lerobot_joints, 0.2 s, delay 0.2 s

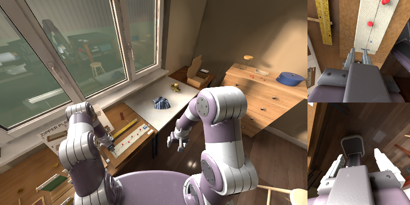R joints -8 12 20 132 0 16 7, 314 -154 239, 0 0 -100, 0 -100 0, 94. L joints 25 46 29 100 2 5 -72, 364 330 68, 0 0 -100, -70 -71 0, 24. Torso joints 769. Base. Camera 24 0 899, 72 -1 -69, -1 -100 0
{"right_j1.pos": -7.7, "right_j2.pos": 12.0, "right_j3.pos": 20.3, "right_j4.pos": 131.7, "right_j5.pos": 0.2, "right_j6.pos": 16.0, "right_j7.pos": 7.5, "right_grip.pos": 100, "left_j1.pos": 24.9, "left_j2.pos": 45.9, "left_j3.pos": 29.5, "left_j4.pos": 99.9, "left_j5.pos": 1.8, "left_j6.pos": 4.6, "left_j7.pos": -71.5, "left_grip.pos": 26, "t1.pos": 768.9, "forward.pos": 0.0, "left.pos": 0.0, "turn_left.pos": 0.0}

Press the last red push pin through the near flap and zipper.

{"right_j1.pos": -7.7, "right_j2.pos": 12.0, "right_j3.pos": 20.3, "right_j4.pos": 131.7, "right_j5.pos": 0.0, "right_j6.pos": 16.0, "right_j7.pos": 7.7, "right_grip.pos": 100, "left_j1.pos": 40.3, "left_j2.pos": 47.5, "left_j3.pos": 28.4, "left_j4.pos": 100.6, "left_j5.pos": -0.8, "left_j6.pos": 3.4, "left_j7.pos": -84.2, "left_grip.pos": 26, "t1.pos": 768.9, "forward.pos": -0.1, "left.pos": 0.1, "turn_left.pos": 0.0}
